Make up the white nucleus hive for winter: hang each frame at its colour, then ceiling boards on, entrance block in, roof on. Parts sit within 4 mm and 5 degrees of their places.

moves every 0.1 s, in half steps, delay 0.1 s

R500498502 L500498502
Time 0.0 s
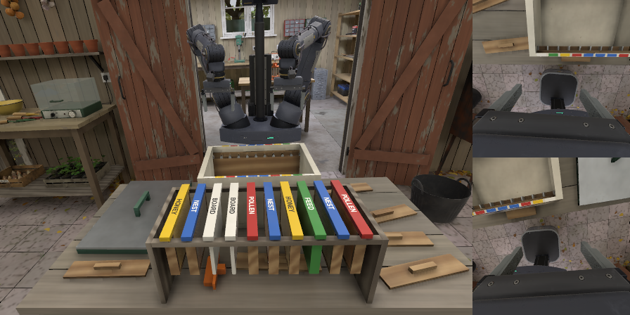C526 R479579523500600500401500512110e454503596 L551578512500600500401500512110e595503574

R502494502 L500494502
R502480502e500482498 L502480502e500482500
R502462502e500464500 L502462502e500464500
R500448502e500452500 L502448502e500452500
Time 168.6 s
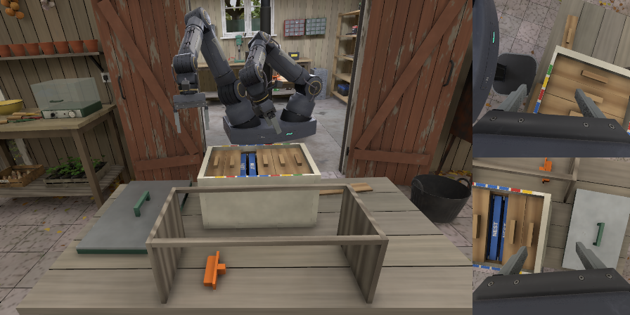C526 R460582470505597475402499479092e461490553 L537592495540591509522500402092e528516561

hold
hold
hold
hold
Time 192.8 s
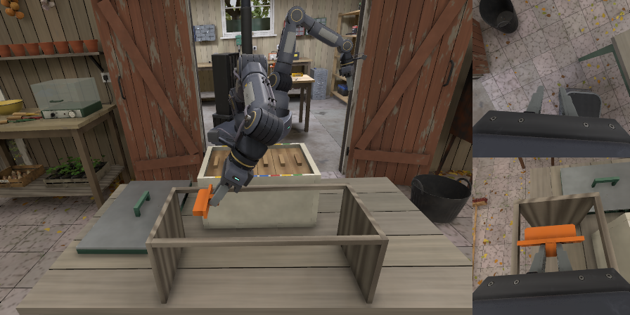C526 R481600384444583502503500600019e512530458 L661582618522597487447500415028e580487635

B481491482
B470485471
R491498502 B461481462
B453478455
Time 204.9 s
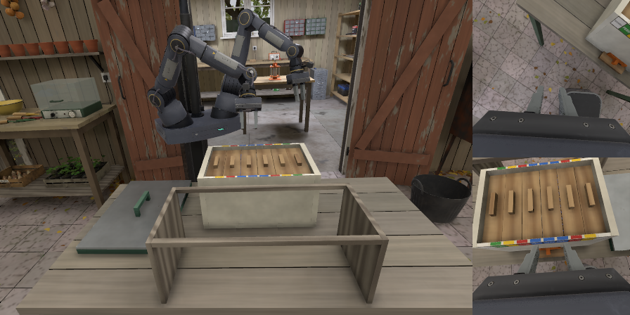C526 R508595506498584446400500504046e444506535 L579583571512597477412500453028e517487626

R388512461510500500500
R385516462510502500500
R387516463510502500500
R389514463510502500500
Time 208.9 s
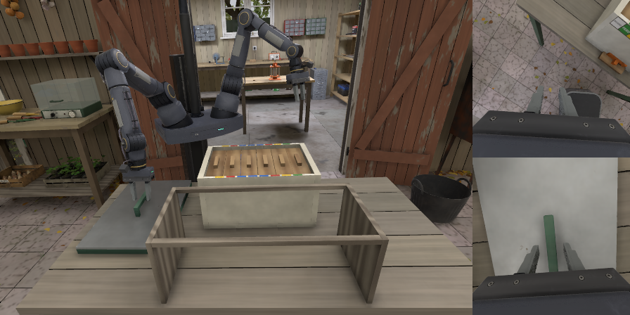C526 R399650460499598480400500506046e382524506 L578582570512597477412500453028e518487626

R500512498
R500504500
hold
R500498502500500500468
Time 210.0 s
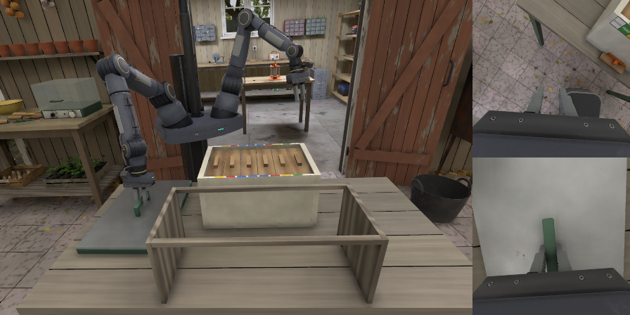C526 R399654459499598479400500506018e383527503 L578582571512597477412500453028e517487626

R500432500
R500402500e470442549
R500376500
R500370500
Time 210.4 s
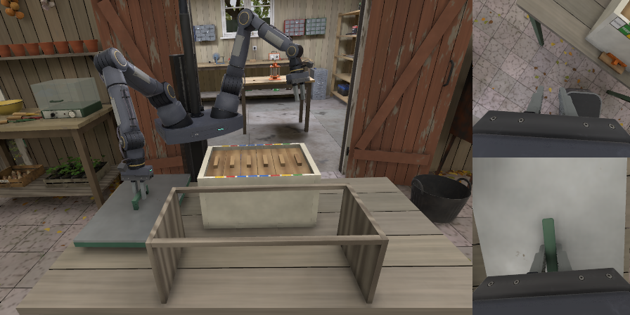C526 R399643459499598480400500506018e379521509 L578582570512597478412500453028e517487626

R502368500
R502372500
R500374500
R500374500
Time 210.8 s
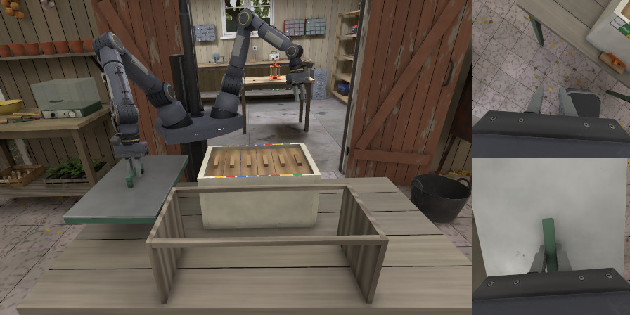C526 R399618459499598481400500506018e375507522 L578582571512597478412500453028e517487626

R504386501496498499500
R516404501496494499500
R536436501498486502500
R561462502498478502500
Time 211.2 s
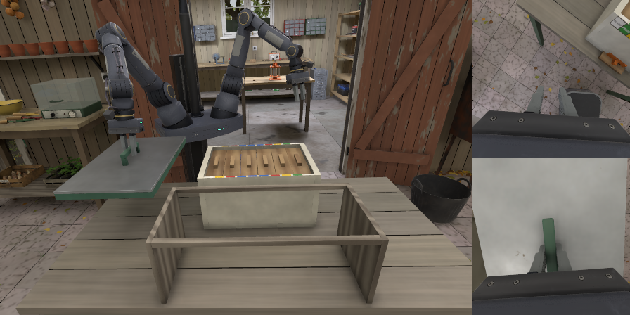C526 R400599459499598480400500505018e375499534 L578582571512597478412500453028e518487626

R585482503498468500500e508508481
R599488506498462498500
R605492507500460498500
R605490507500460500500
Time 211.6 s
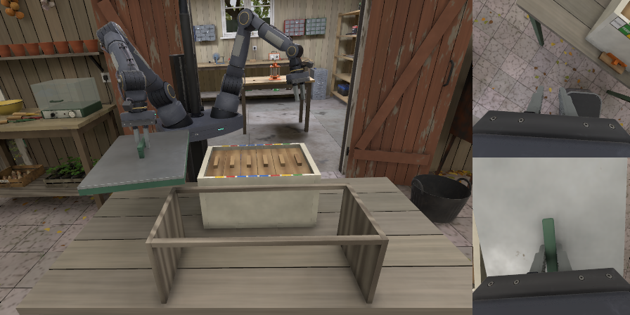C526 R416593459503598480402500483018e377500531 L578582570512597478412500453028e518487626

R607490507498460500500
R605490507498462500500
R607492507498462498500
R605492507500462498500
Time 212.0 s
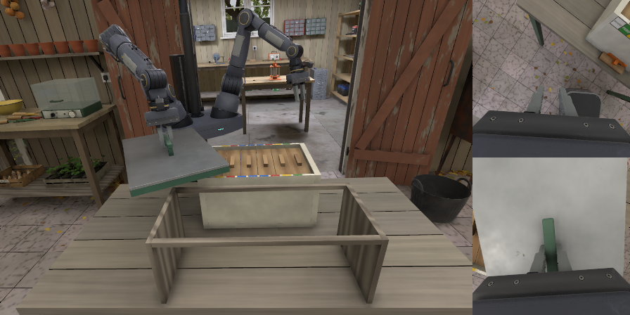C526 R438592460509598481411500455018e383503524 L578582571512597478412500453028e518487626

R603492507498460498500
R604492509498460500500e546536454
R604492509498460500500e550538455
R602494509500462498500e557538459
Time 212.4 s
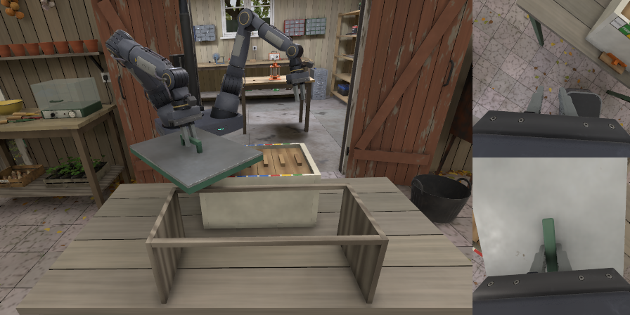C526 R459592461514598485427500431018e392509515 L578583571512597477412500453028e517487626

R603494507498462498500
R605496507498462498500
R605494507498460498500
R602496509498460498500
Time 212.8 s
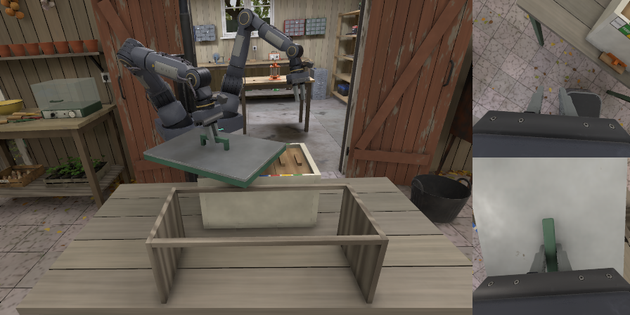C526 R478593462517598489447500415018e404517507 L578583571512597477412500453028e517487627

R602496509498462498500
R598496508498464500500
R595494505498464498500
R587496505498468498500
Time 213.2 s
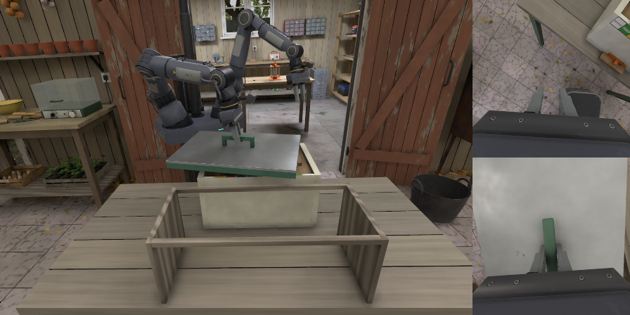C526 R502594464520598496477500403018e422527504 L579583571512597477412500453028e517487627

R562500505498478498500
R536502503498488498500
R512498500
R500494500500500500500
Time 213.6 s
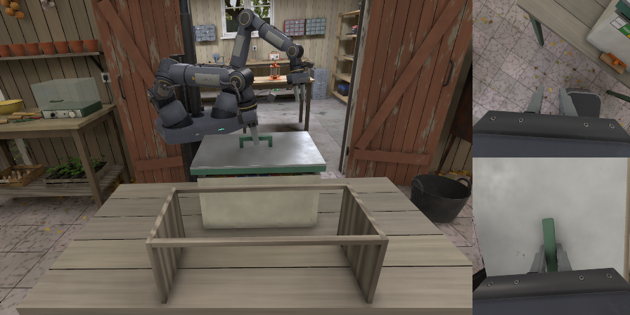C526 R516595465521598499496500400018e435535505 L579583571512597477412500453028e517487627

R496492501500500500500
R496492501
hold
R498496498504500503500
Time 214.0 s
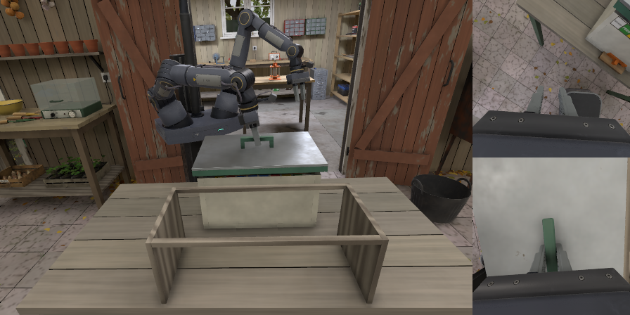C526 R517596465521598499496500400018e436535505 L579583571512597477412500453028e517487627

R501500496505498503500
R502508498505498503500
R500510500
R493506505
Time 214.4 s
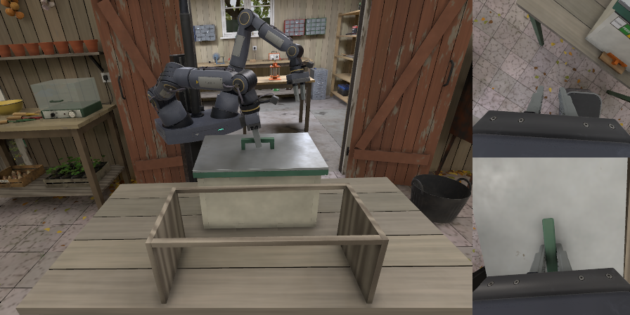C526 R518597464519598502497503400018e440538505 L579583571512597477412500453028e517487627

R491500506
R490500508
R492504509498500500500
R493508505496500499500
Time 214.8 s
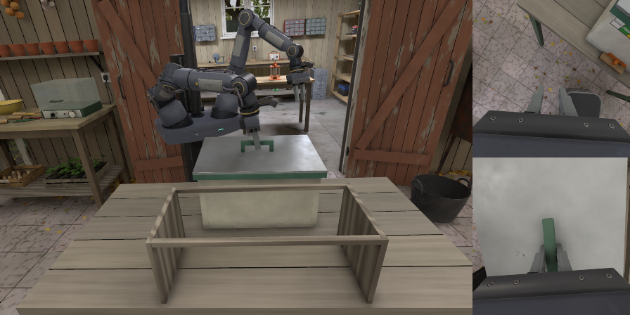C526 R517599465519598502497503400018e438538504 L579583571512597477412500453028e517487627

R496510501496500497500
R498510502498500498500
R498510502498500498500e496514491
R498506502498500500500e497512493
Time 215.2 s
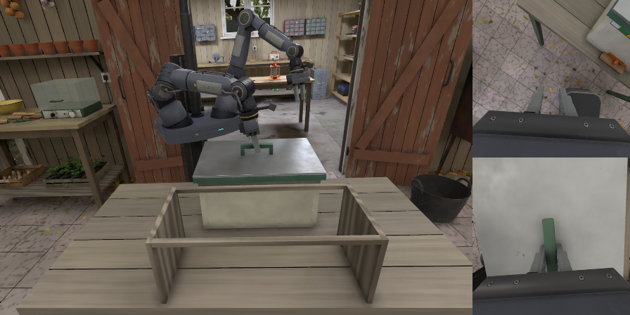C526 R516603465520598500497501400018e436538504 L579583571512597477412500453028e517487627

R496502501e501508496
Re504504499
hold
hold
R496492501
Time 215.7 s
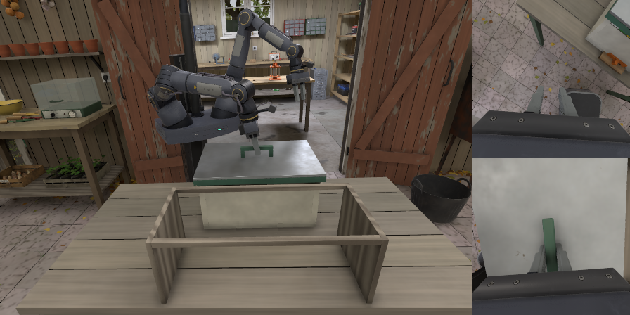C526 R516605465520598499497500400018e436540503 L579583571512597477412500453028e517487627

hold
hold
R498492502
R498498502500500500522
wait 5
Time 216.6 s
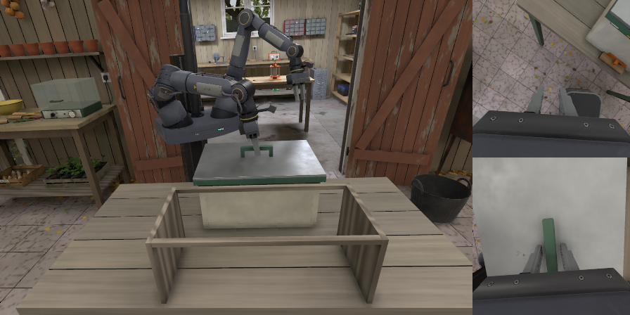C526 R516605465520598499497500400040e436540503 L579583571512597477412500453028e517487626

hold
R498492502
R498482502
R498458502
R497436504
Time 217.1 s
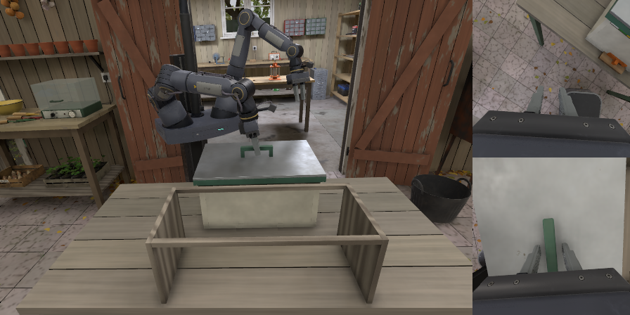C526 R516603465520598500497500400040e436539503 L579583571512597477412500453028e517487626

R490418510
R480410520
R462414537
R446426552
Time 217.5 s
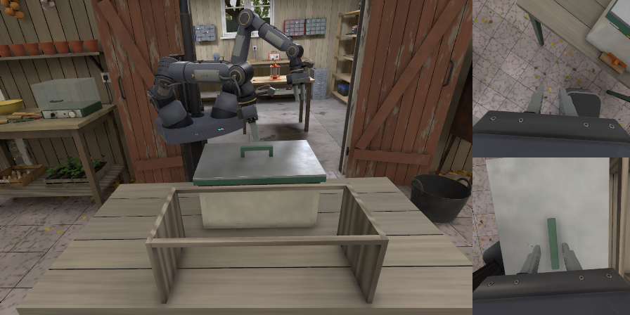C526 R515588467520598499497500400040e434532505 L579583571512597477412500453028e517487626

R437438559e422440511
R442450555
R455464542
R470476529
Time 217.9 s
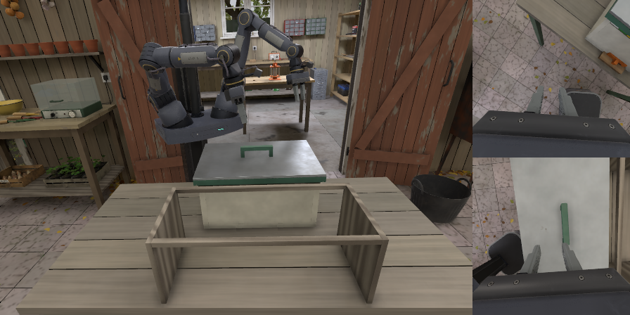C526 R504576477520598499497500400040e420519508 L579583571512597477412500453028e517487626

R485490513
R494496507
hold
R498498502
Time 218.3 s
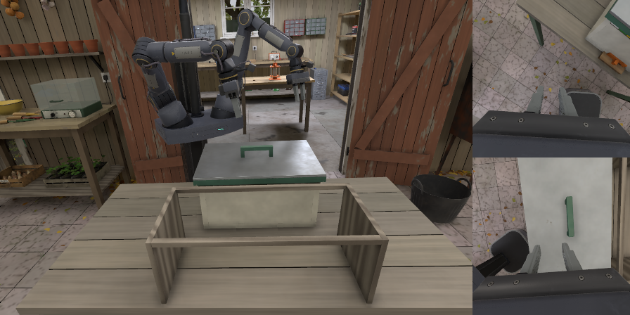C526 R500573481520598499497500400040e415516510 L579583571512597477412500453028e518487626

hold
hold
hold
hold
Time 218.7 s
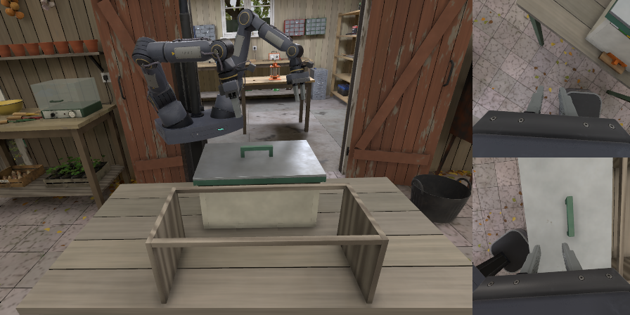C526 R500573481520598500497500400040e415516510 L579583571512597477412500453028e517487626

hold
hold
hold
hold
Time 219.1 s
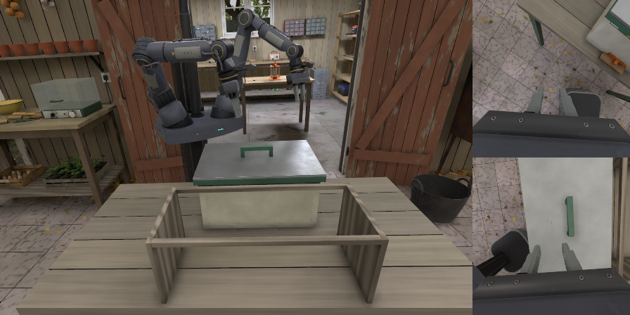C526 R500573481520598500497500400040e415516510 L579583571512597477412500453028e517487626

done
